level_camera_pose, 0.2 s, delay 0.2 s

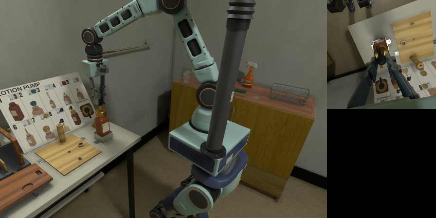R -286 395 861, -1 100 0, -61 0 -79, 24. Camera 622, 2 45 89, 100 -4 0
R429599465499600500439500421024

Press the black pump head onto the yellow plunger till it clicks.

R429601465500600500439500421014
